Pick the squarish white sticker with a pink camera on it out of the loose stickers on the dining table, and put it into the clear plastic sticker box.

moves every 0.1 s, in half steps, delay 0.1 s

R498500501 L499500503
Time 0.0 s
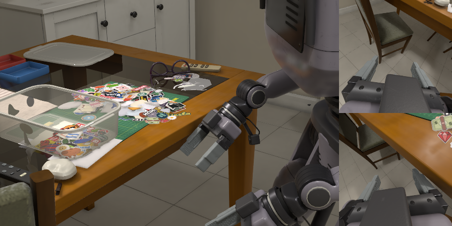C523 R511658542431567471467506594093e613601582 L513651447419559507509500600094e628603437

Re494500516 L500500500
R499500503e485500539
Re476500551
Re471500555
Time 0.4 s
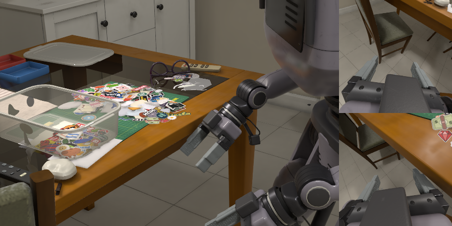C523 R511658542431567472467506594091e612601585 L513651448419559507509500600094e628602437

Re468500554
Re465498552
Re462496551
Re461496550
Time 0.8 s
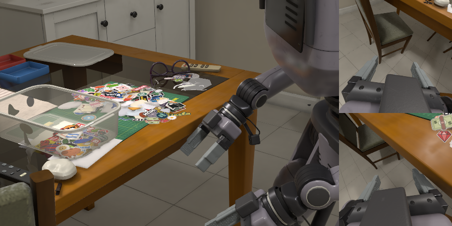C523 R511658542431566472467506594091e606601596 L513650448419559507509500600094e628603437

Re455496548
Re452494548
Re449492546
R499500498e445490543
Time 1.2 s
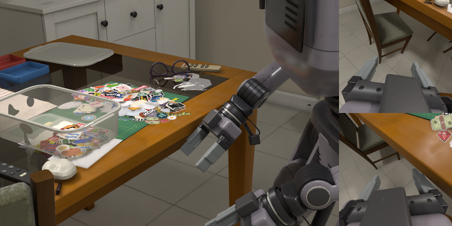C523 R511658542431566472467506594091e597600607 L513650448419559507509500600094e628603437

Re441488541
Re440488537
Re441488534
Re439486530
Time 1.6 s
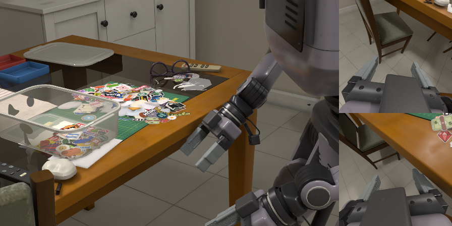C523 R511658542431566472467506594091e585598615 L513651448420559507509500600094e628602437

R502500499e438486526
Re438486522
Re440484518
Re441484512
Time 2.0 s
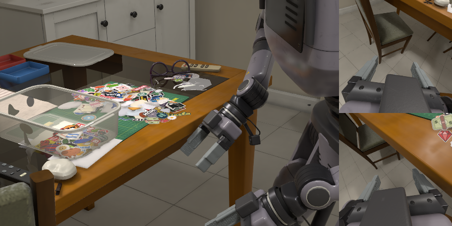C523 R511658542431566472467506594091e572595620 L513650448419559507509500600094e628603437

Re443486508
R504498495499498496461e448486508
R516486480495496484500e460486505
R526472466492496474500
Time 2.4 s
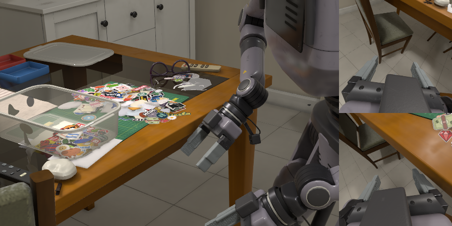C523 R511657542432568471467507594091e560592622 L513650448419559507509500600094e628603437

R526460459493498467500
R520450461495500463500
R509442466498506463500
R500436471503512465500
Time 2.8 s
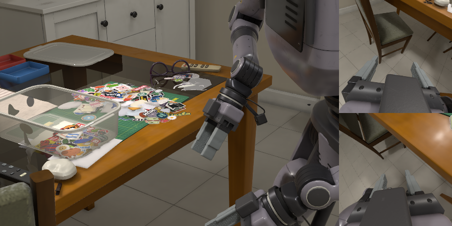C523 R516648534451581467470520593052e553591622 L513650448419559507509500600094e628602437

R492434481506516465500e438510464
R486434493509518466500
R479436509509520470500
R474440522509524473500
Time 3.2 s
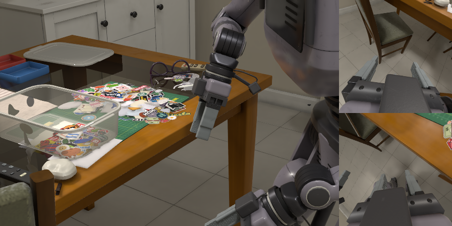C523 R514634531469592476487521597052e541592615 L513650448419559507509500600094e628603437

R466448539508526476500
R458458553506528477500
R456470567506530480500
R452478577503530483500
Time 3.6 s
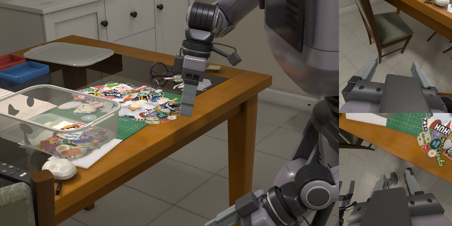C523 R506623540482597486510516598052e533588614 L513650448419559507509500600094e628602437

R448484584503530486500
R447490592504530488500
R447496594503532491500
R446502597502532492500
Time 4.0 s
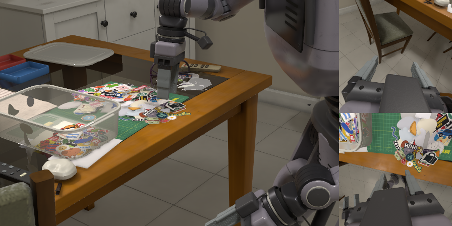C523 R495620559490599492533511594052e536579623 L513650448419559507509500600094e628602437

R447506599500530493500
R447508599501530494500
R449510598502530496500
R449514598502528496500
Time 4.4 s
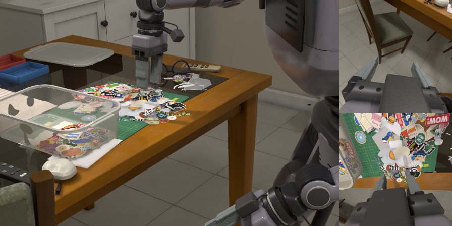C523 R484621580493600494555508583052e541572630 L513650448419559507509500600094e628602437

R449516598501526497500
R451516597501526497500
R455516592501524497500
R456518586500522500500
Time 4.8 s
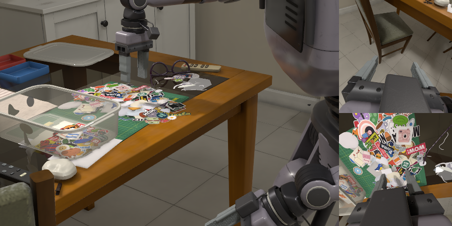C523 R474624601495600495570506571052e542569632 L513650448419559507509500600094e628602437

R459520577500518500500
R464518566502516499500
R472516552502512499500
R480514539501508502500
